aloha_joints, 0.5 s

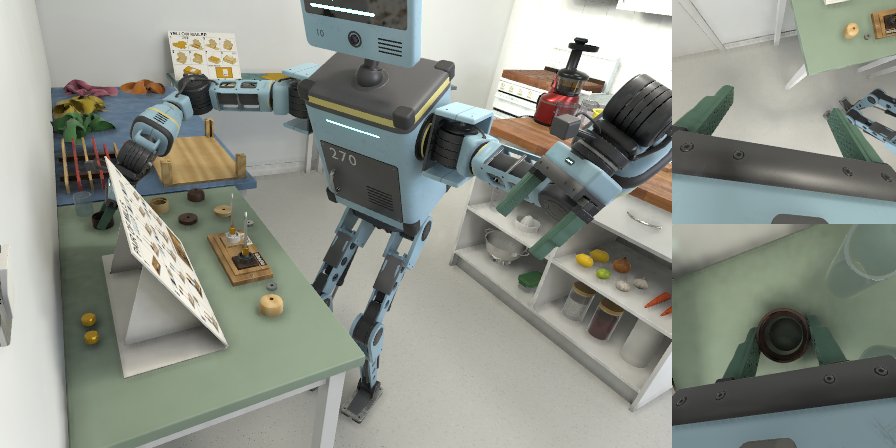R joints 111 61 -105 85 -121 56 68, 609 -491 19, 42 -26 -87, -50 -87 2, 53. L joints 117 67 -40 69 96 -115 -40, 497 527 389, 33 -39 -86, -76 -65 0, 110. Torso joints 404. Base. Camera 1127 622 678, -73 -48 -49, -60 80 11
[2.036, 1.174, -0.701, 1.211, 1.669, -2.006, -0.705, 1.00, 1.930, 1.068, -1.828, 1.486, -2.112, 0.980, 1.187, 0.48, 0.404, 0.000, 0.000, 0.000]

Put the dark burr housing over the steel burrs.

[2.042, 1.171, -0.701, 1.208, 1.666, -2.011, -0.705, 1.00, 2.052, 1.164, -1.843, 1.745, -2.120, 1.104, 1.218, 0.39, 0.403, 0.000, 0.000, 0.000]
